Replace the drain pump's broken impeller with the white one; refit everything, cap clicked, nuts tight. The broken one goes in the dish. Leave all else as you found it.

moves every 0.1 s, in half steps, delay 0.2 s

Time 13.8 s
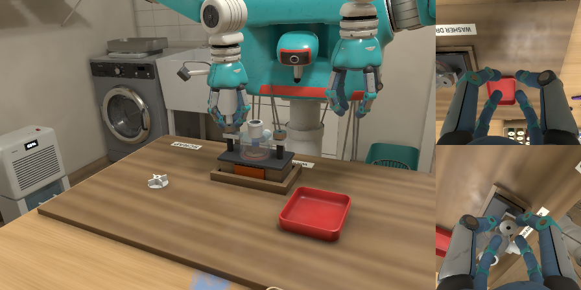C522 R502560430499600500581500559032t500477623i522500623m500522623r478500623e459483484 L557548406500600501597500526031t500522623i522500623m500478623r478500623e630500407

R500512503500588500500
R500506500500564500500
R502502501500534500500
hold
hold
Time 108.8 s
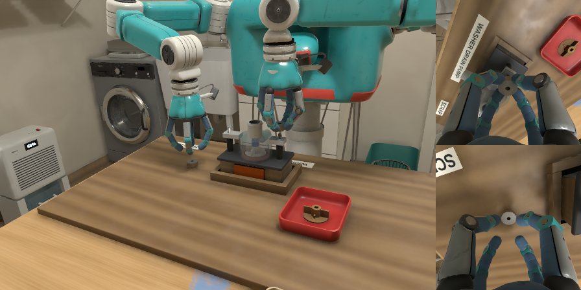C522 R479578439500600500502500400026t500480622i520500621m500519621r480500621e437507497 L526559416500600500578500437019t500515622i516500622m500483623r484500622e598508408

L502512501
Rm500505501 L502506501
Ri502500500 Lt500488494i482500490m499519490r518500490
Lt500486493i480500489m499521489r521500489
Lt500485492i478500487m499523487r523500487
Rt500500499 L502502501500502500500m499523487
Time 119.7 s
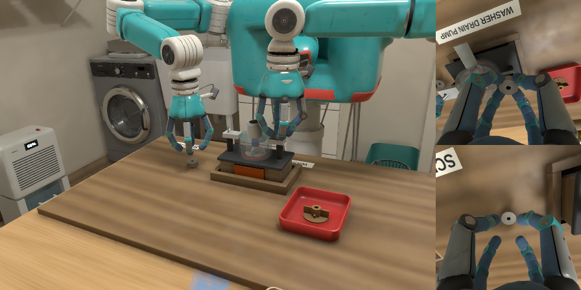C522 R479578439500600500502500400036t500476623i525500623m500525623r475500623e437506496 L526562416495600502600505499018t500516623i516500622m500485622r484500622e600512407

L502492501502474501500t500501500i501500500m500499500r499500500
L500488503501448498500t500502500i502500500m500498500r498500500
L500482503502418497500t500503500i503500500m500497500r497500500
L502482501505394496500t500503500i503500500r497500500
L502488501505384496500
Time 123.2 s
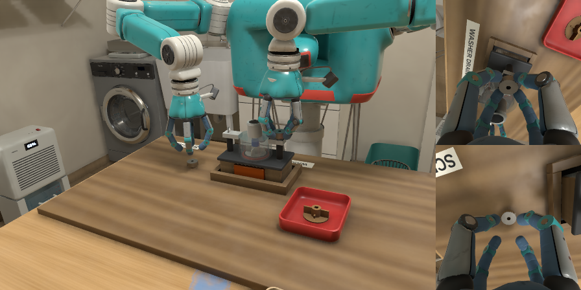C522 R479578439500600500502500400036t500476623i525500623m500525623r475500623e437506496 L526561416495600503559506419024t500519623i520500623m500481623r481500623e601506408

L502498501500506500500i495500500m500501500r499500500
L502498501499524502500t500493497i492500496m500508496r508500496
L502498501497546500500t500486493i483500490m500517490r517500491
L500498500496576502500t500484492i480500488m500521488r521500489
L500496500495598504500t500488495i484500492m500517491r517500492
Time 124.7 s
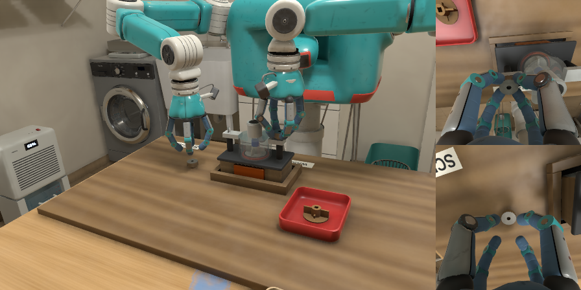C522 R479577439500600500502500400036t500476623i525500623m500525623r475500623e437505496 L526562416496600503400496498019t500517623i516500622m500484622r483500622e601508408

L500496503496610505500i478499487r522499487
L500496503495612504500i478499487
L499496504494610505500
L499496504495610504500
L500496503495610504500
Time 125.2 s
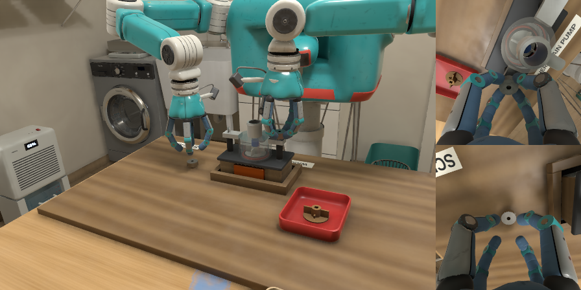C522 R479578439500600500502500400036t500476623i525500623m500525623r475500623e437506496 L526562416495600502447495585019t500517623i516500622m500484622r484500622e601510407

L500496503496610505500
L500496503496610505500
L500496503495610504500
L500496503495610504500
L502496504495610504500t500484491i479499488m501521488r521499488
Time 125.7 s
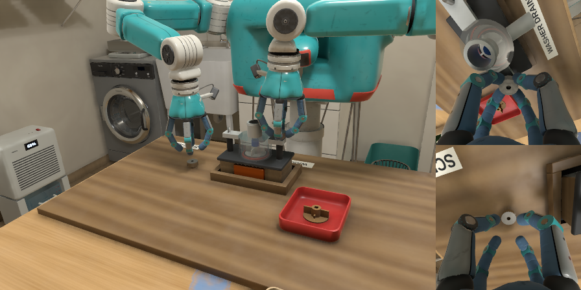C522 R479578439500600500502500400036t500476623i525500623m500525623r475500623e437506496 L526562416494600503536500593019t500517623i516500622m500484622r484500622e601510407

L502496504495610504500i478499487m501522488r521499488
L500496503495606504500
L500496503498586503500
L500496503499562502500
L500496503499534502500i478499487m501522487r521499488
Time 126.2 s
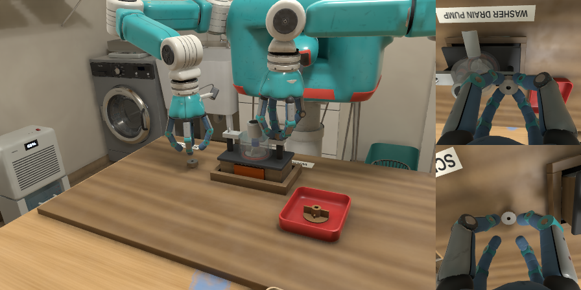C522 R479578439500600500502500400036t500476623i525500623m500525623r475500623e437506496 L526562416494600503599505514019t500517622i516500622m500484623r484500622e601511407

L500496503499512502500i478499487m501522487r521499488
Li478499487m501522487r521499488
Li478498487m501522487r521498488
Lt500488494i483499491m501517491r516499492
Lt500496498i494500497m500506497r506500497
L502496501500494500500t500501500i501500500m500499500r499500500
L502492501501476498500t500502500i502500500m500498500r498500500
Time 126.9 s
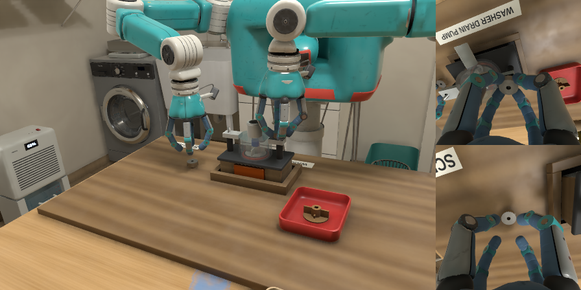C522 R479578439500600500502500400036t500476623i525500623m500525623r475500623e437506496 L526562416494600503600506499020t500517623i516500623m500484623r483500622e601511407

L502488501502452497500t500503500i503500500m500497500r497500500
L500484503504422498500
L500484503504400498500i503500500m500497500
L502488501505392496500t500502500m500497500r498500500
L502494501505390496500i502500500m500497500r498500501
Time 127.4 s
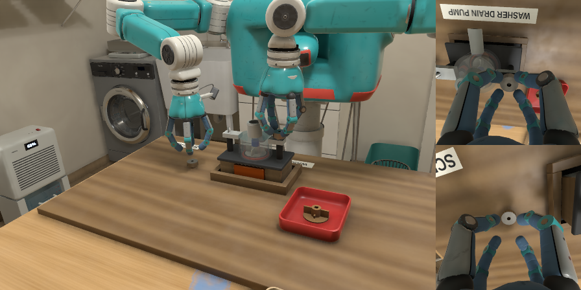C522 R479578439500600500502500400036t500476623i525500623m500525623r475500623e437506496 L526559416494600503586503552026t500521623i520500623m500480623r480500622e601510407

L502498501505388496500i502500500
L502498501505388496500
L500496500505388496500
L500496500505388496500r499500500
L500498503505388496500e500490500
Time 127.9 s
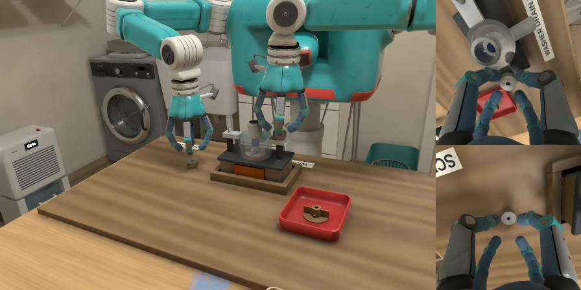C522 R479578439500600500502500400036t500476623i525500623m500525623r475500623e437506496 L526559416494600503498497600031t500522623i522500623m500478623r478500623e601509407

L500498503505390496500
L502496501505388496500
L502494501504388495500
L503498502505388496500
L500500503505388496500
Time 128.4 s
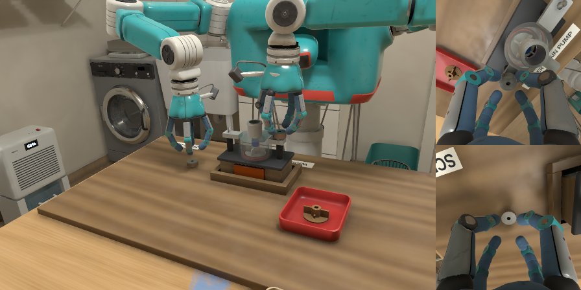C522 R479577439500600500502500400036t500476623i525500623m500525623r475500623e437506497 L526559416495600503413494549031t500522623i523500623m500478623r477500623e601506408

L502504501505388496500
L502510501505392496500
L502510501502412497500
L500508503502436497500
L500502503501466498500
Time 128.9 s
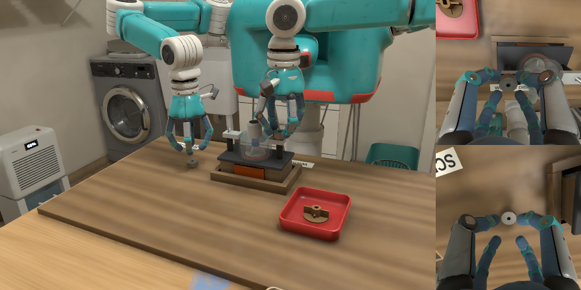C522 R479578439500600500502500400036t500476623i525500623m500525623r475500623e437506497 L526561416495600503411497454031t500522623i523500623m500478623r477500623e601506408

hold
hold
L500498500t500497500i497500500m500504500r504500500
L500498500500500503500t500496500i496500500r505500500
Li496500500m500504500
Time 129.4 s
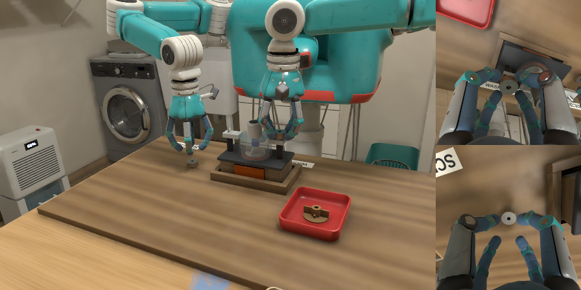C522 R479578439500600500502500400036t500476623i525500623m500525623r475500623e437506497 L526562416495600503419498441030t500522623i522500623m500478623r478500623e600507408

L502496501500502500500t500496500i496500500m500505500r505500500
Lt500496500i496500500m500505500r505500500
L499498502499506502500t500501500i495500500m500500499r500500499
L500498503499524502500t500497498i494500497m500507497r507500497
L502498501497548500500t500489494i483500491m500519490r518500491
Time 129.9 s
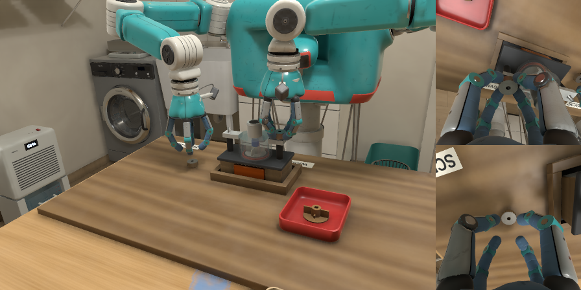C522 R479578439500600500502500400036t500476623i525500623m500525623r475500623e437506497 L526562416494600503418497443023t500518623i518500624m500481624r482500624e601507408

L499498502496576502500t500485492i480500488m500522488r522500488
L499496502495600504500t500487494m500520490
L500496500496608505500t500487493i480500489m500521489r521500488
R502500501 L500496500495612504500t500486493i479500488m500522488r522500488
R502512501 L499496502494612505500t500486492r522500487
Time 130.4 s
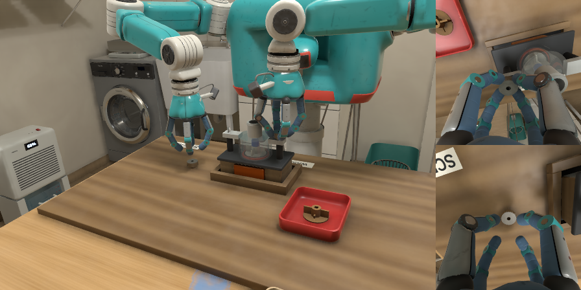C522 R479578439500600500502500400036t500476623i525500623m500525623r475500623e437506497 L526562416495600503400495503019t500516622i516500622m500483622r484500623e601508408

R500526503 L500496503494612505500t500485492m500522487
R500532503 L500496503495612504500t500484491i477500486m500523486r524500485
R502532501 L499496502495612504500t500483491i476500485m500525485r525500485
R502526501 L500496500496612505500t500483490i475500484m500525484r525500484
R502520501 L502496501496612505500t500482490m500526484r526500484
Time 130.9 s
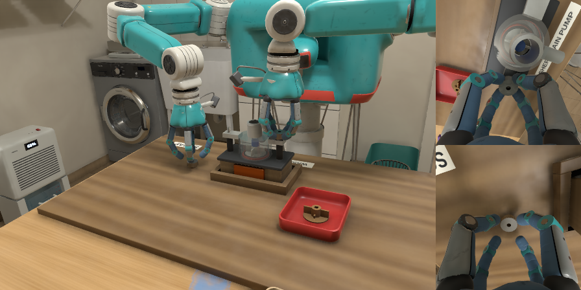C522 R479584439500600500502500400036t500476623i525500623m500525623r475500623e437510496 L526562416495600503462495593018t500516622i516500622m500484622r484500622e600510407

R500510503 L499496502494612505500
L499496502494612505500
L499496502495612504500
L499496502495612504500
L499496502494612505500i474500483
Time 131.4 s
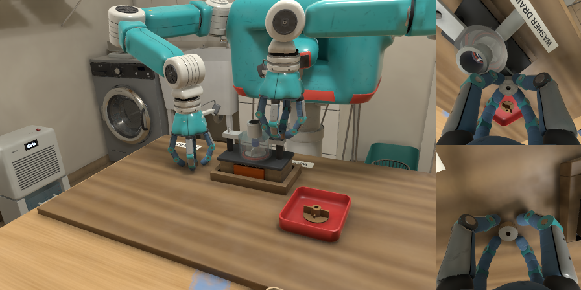C522 R479588440500600500502500400036t500476623i525500623m500525623r475500623e438512495 L526562416495600503561500579018t500516622i516500622m500484622r484500622e600511407

L499496502495610506500
L499496502496588505500
L499496502496564502500
L499496502499534502500
hold
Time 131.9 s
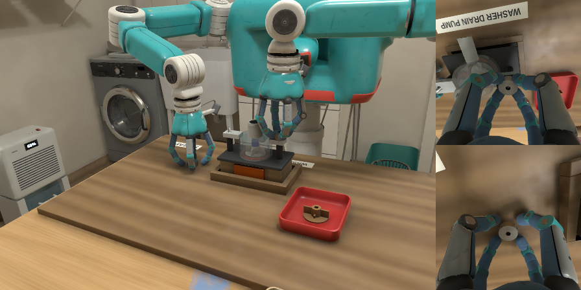C522 R479587439500600500502500400036t500476623i525500623m500525623r475500623e438512495 L526562416495600503600505504018t500516622i516500622m500484623r484500622e600511407

hold
R500498500t500503500i496500500m500496500r504500500 Lt500487493i479500488m500520489r520500490
Rt500504500i495500500m500495500r505500500 Lt500495498i493500497m500507497r507500497
Rr505500500 Lt500501500i501500500m500499500r499500500
Rt500504500i495500500m500495500r505500500 L499494502500500500500t500502500i502500500m500498500r498500500
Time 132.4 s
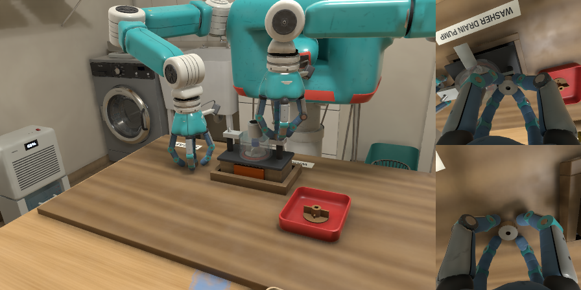C522 R479587439500600500502500400031t500478623i523500623m500522623r478500623e438512495 L526562416495600503600505499019t500516622i517500623m500483623r484500622e600511407

Rt500504500i495500500m500495500r505500500 L500480503t500503500i503500500m500497500r497500500
Rt500504500i495500500m500495500r505500500 L502464501t500503499i503500499m500496499r496500499
Rt500504500i495500500m500495500r506500500 L508452499500496500500t500508500i507500500m500492500r492500500
R500494503t500502499i496500498m500496498r505500498 L521452496500490500500t500507500
R502482501t500508496i486500493m500487493r514500493 L540460487498482499500t500505501
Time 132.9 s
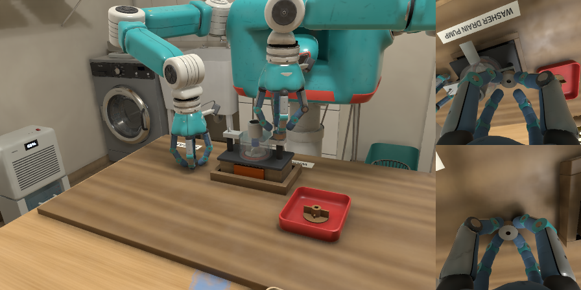C522 R479588439500600500502500400022t500482623i518500624m500517624r483500624e438512495 L526556416495600503600505500029t500521622i521500623m500479623r479500622e601508407

R503464500t500514492i478500487m500478487r522500486 L560472480498474496500i503500500
R512442497500496500500t500516491i476500485m500477486r524500485 L579476474499466494500
R523428492500490500500 L590478470499460494500i501500500
R538420486500486500500 L588480468499460494500
R548416483500482500500i477500486 L581482471499464494500
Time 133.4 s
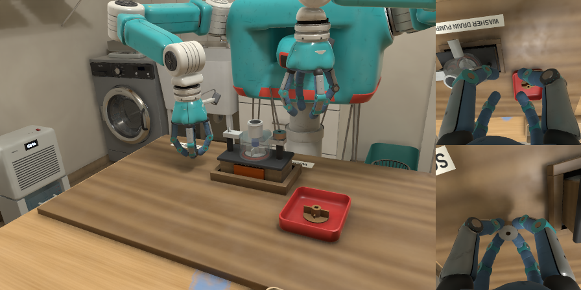C522 R482577438500600500505500400018t500484622i516500623m500516622r484500623e438506495 L543548410498600501597502526039t500526623i526500623m500474623r474500623e616503406

R550418480500480500500 L563484479500474497500e558484506
R550422480500480500500 L541488488498482499500
R554438481500480500500 L519492494498490499500
R552456481500480500500 L506498499
R542470484500482500500
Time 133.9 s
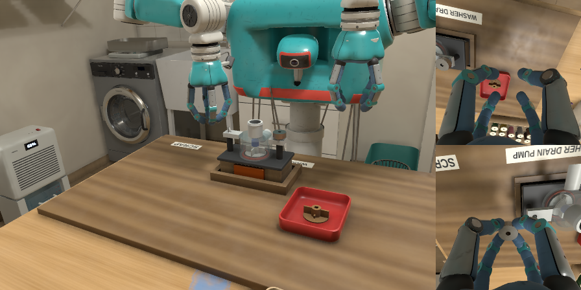C522 R495557433500600500523500403018t500484622i516500623m500516622r484500623e447497488 L558545405500600500588500547039t500527623i526500623m500474623r474500623e630500407

R531480488500488500500
R518490496500494500500 L500496503
hold
hold
hold
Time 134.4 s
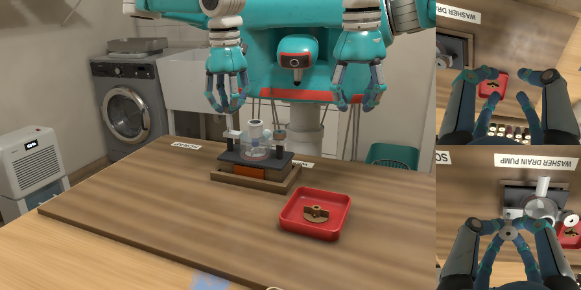C522 R502552430500600501533500406018t500484622i516500623m500516622r484500623e453496484 L558545404500600500588500547039t500527623i526500623m500474623r474500623e630500407

R502510501e498500499 Le500492500
R502524501497500500500
R500532503
R500534503
R500524500
R502518501
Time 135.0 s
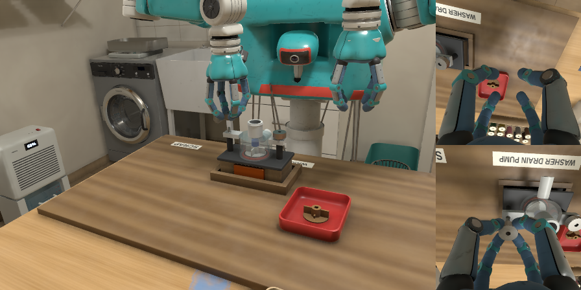C522 R502558430500600499533499406018t500484622i516500623m500516622r484500623e453498484 L558545404500600500588500547039t500527623i526500623m500474623r474500623e630499407

R500514503
R500512503
R502506501
hold
hold
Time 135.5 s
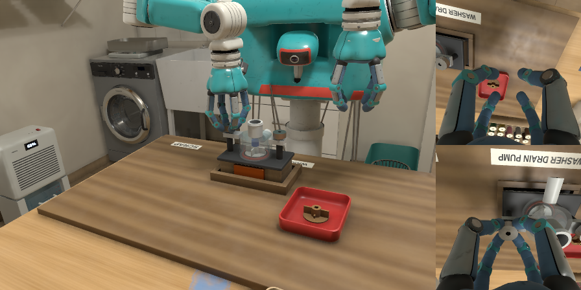C522 R502563430500600499533499406018t500484622i516500622m500515622r484500623e452500483 L558545405500600500588500547039t500527623i526500623m500474623r474500623e630499407

R502500501500524500500
R502500501500552500500
R502500501500582500500
R502500501498604499500
R502500501498614499500e502488501
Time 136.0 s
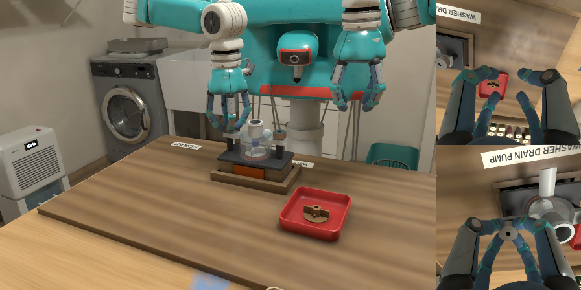C522 R502563430500600500498500400018t500484622i516500622m500515622r484500623e453500483 L558545404500600500588500547039t500527623i526500623m500474623r474500623e630499407

R502500501498618499500
R502500501500618500500
R502500501500618500500
R502500501498618499500
R502500501497618500500
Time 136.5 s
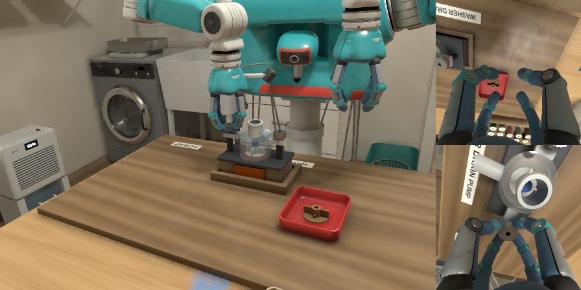C522 R502563430499600500417500445018t500484622i516500622m500516622r484500623e453498483 L558545404500600500588500547039t500527623i526500623m500474623r474500623e630499407

R502500501498618499500e504484501
R502500501498618499500
R502500501500620500500
R502500501500618500500
R502500501497618500500
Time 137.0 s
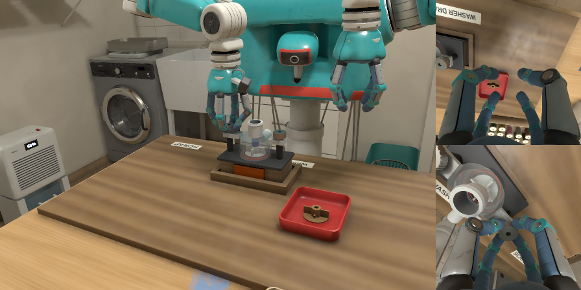C522 R502563430500600501419500558018t500484622i516500622m500516622r484500623e455494483 L558545405500600500588500547039t500527623i526500623m500474623r474500623e630499407

R502500501497618500500
R502500501500618500500e507484500
R502500501500618500500
R502500501500618500500
R502500501498618499500
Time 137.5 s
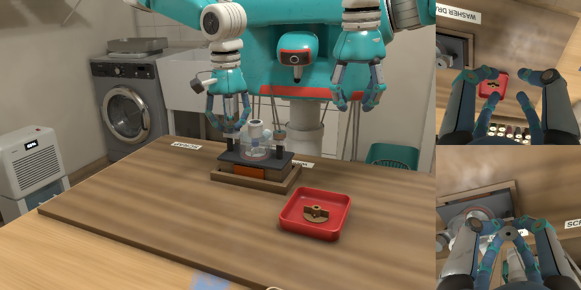C522 R502563430500600501514499599018t500484622i516500622m500516622r484500623e456490483 L558545404500600500588500547039t500527623i526500623m500474623r474500623e630499407

R502500501498618499500e513476500
R502500501500618500500
R502500501500618500500
R502500501500614500500
R502500501500592500500
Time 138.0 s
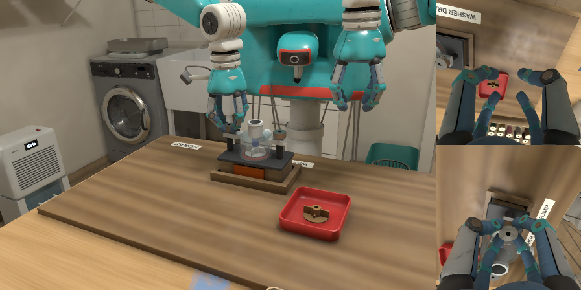C522 R502563430501600500595499532018t500484622i516500622m500515622r484500623e459484484 L558545404500600500588500547039t500527623i526500623m500474623r474500623e630499407

R502500501500568500500
R502500501500538500500
hold
hold
Rt500511495i482499491m501483491r518499490
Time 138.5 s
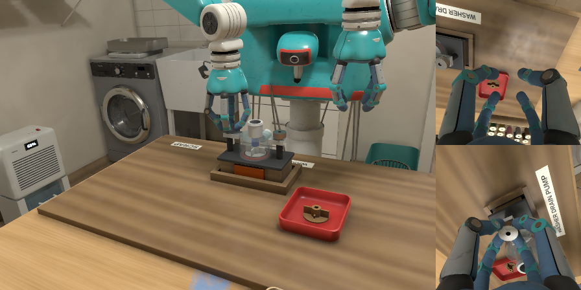C522 R502563430501600500598499480018t500484622i516500622m500515622r484500623e461481484 L558545405500600500588500547039t500527623i526500623m500474623r474500623e630499407

R502500501500496500500t500504498i494500497m500494497r507500497
R502496501500476500500t500499500i501500500m500501500r499500500
R500492503500450500500t500498500i502500500m500502500r498500500
R500486503500422500500t500497500i503500500m500503500r497500500
R502482501500400500500t500497500m500503500
R502486501500390500500r498500500
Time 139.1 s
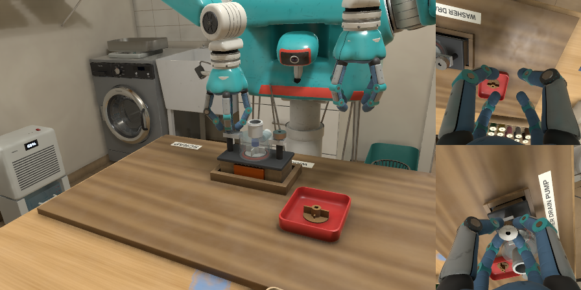C522 R502563430501600500600499499022t500482622i518500623m500517623r482500623e460482484 L558545404500600500588500547039t500527623i526500623m500474623r474500623e630499407

R500494500502390501500
R500496500502388501500i502500500m500502500r497500500
R500496503500388500500t500499500i502500500m500502500
R500496503500388500500i502500500
R500496503500388500500
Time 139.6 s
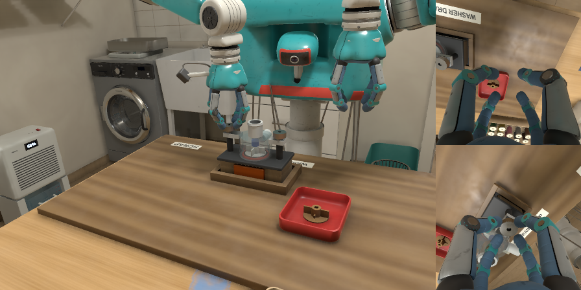C522 R502561430501600501546499589028t500479622i521500623m500521623r479500623e456488484 L558545404500600500588500547039t500527623i526500623m500474623r474500623e630499407

R502496501500388500500i501500500m500501500
R502498501502388501500t500499501
R502498501502388501500e498510499
R502498501500388500500
R502496501500386500500
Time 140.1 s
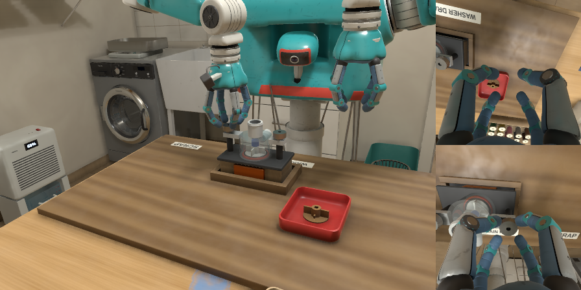C522 R502561430500600501446499584031t500478623i522500623m500522623r478500623e455492483 L558545404500600500588500547039t500527623i526500623m500474623r474500623e630499407

R500496503500388500500
R500496503502388501500
R500496503502388501500
R502496501500388500500
R502498501500388500500
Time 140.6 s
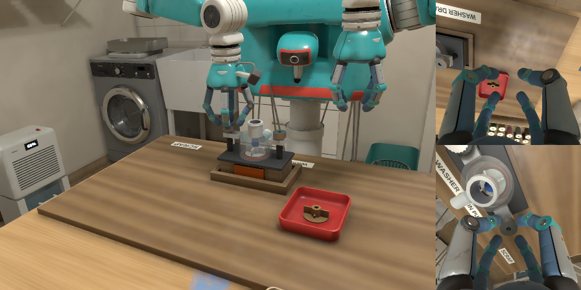C522 R502560430499600500400499495032t500477623i522500623m500522623r478500623e454496483 L558545404500600500588500547039t500527623i526500623m500474623r474500623e630499407

R500498500502388501500
R502496501502388501500e501502498
R500496503502388501500
R500496503502388501500
R500504503502388501500
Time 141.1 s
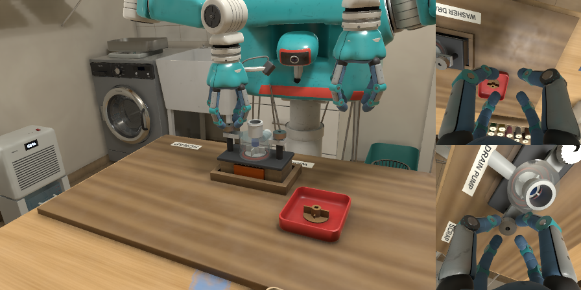C522 R502560430499600500455499411032t500477623i522500623m500522623r478500623e453497483 L558545404500600500588500547039t500527623i526500623m500474623r474500623e630499407

R502510501500392500500
R502512501501410498500
R502508501500436500500
R502502501500466500500
R502498501500488500500
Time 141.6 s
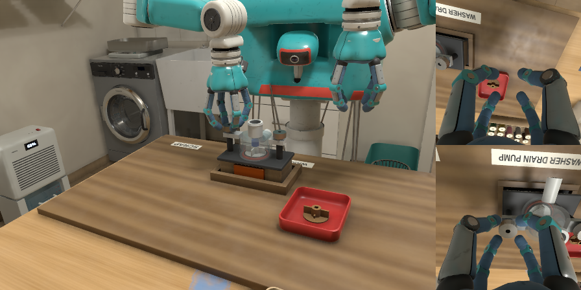C522 R502563430500600500545499411032t500477623i522500623m500522623r478500623e452501483 L558545404500600500588500547039t500527623i526500623m500474623r474500623e630499407

hold
hold
R500496503502502501500t500505500i496500500m500496500r504500500
Rt500506500r505500500
Rt500506500i495500500m500496500r505500500
